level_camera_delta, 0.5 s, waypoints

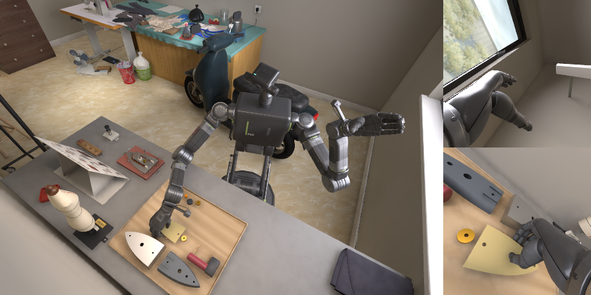R -247 1065 416, -4 100 3, -62 -1 -79, 30, tips 15 24 124, 21 69 125, 5 69 125, -13 66 121, -28 67 109. L 472 425 492, -48 -44 -76, -79 59 16, 96, tips 15 12 123, 21 -106 124, 4 -106 125, -13 -107 122, -28 -104 102. Base. Camera 1088, 2 74 67, 100 -3 0

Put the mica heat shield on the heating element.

R499489500500500500501t500500500m500499500r500500501l500500500 L500500500 B500500500
